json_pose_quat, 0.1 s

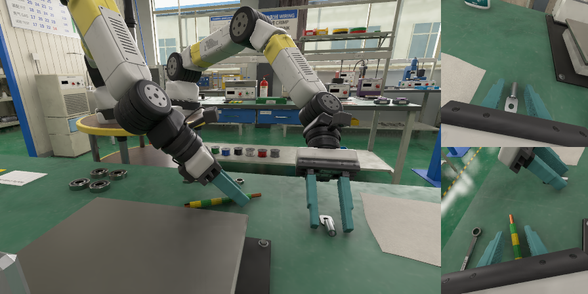R 708 -7 20, 20 64 -75, 95 -30 0, 42. L 877 71 17, 56 -56 -61, -71 -71 0, 42. Camera 1066 -268 267, -81 50 -30, 53 85 -2
{"right": {"position": [0.708, -0.007, 0.020], "rotation": [0.212, -0.754, -0.552, -0.287], "gripper": 0.042}, "left": {"position": [0.877, 0.071, 0.017], "rotation": [0.169, 0.830, -0.343, 0.406], "gripper": 0.042}}

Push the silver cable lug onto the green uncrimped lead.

{"right": {"position": [0.708, -0.008, 0.018], "gripper": 0.002}, "left": {"gripper": 0.002}}
